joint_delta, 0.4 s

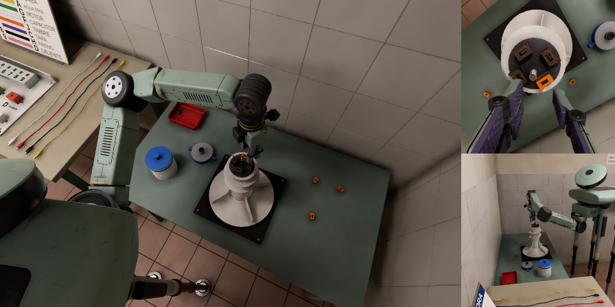R joints -5 112 70 103 64 103 -52, 500 -348 357, 0 0 -100, 79 61 0, 36. Torso joints 605. Base. Camera 126 -361 1029, 47 9 -88, 13 -99 -3

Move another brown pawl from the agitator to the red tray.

R546456483526530519889500
